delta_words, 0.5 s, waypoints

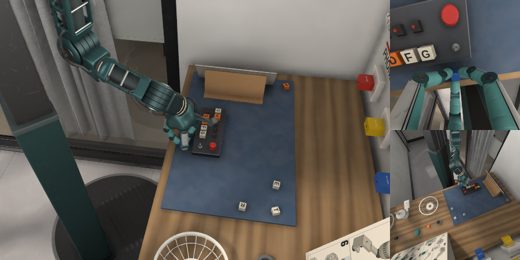R -44 904 753, 0 100 0, -76 0 -65, 14, tips 0 -14 152, 14 8 152, -14 8 152. Base. Camera 932, -1 75 66, 100 1 0

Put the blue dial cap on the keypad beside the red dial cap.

R right 7 up 35 near 2 tipnear 3 tipright 9 close 14t500508496i490494494m511494494 B500500500
